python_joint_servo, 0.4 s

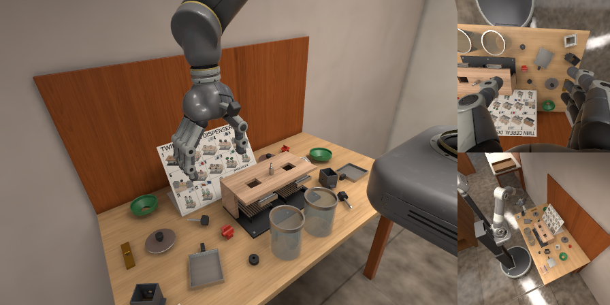R joints -14 22 29 113 -29 56 -54, 435 308 403, 0 0 -100, 0 100 0, 124, tips 0 -74 176, 30 73 178, 0 73 178, -30 73 178. Torso joints 920. Base. Camera -7 524 678, 76 -44 -48, -53 -84 -8
arm.servo_j([-0.251, 0.385, 0.510, 1.969, -0.508, 0.986, -0.939])
arm.gripper.move(0.124)
arm.move_thumb(0.000, -0.074, 0.176)
arm.move_index(0.030, 0.073, 0.178)
arm.move_middle(0.000, 0.073, 0.178)
arm.move_ring(-0.030, 0.073, 0.178)
torso.move(0.920)
base.move(0.000, 0.000, 0.000)

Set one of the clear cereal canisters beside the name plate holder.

arm.servo_j([-0.109, 0.350, 0.472, 2.213, -0.456, 0.733, -0.987])
arm.gripper.move(0.125)
arm.move_thumb(0.000, -0.075, 0.176)
base.move(0.000, 0.000, 0.001)
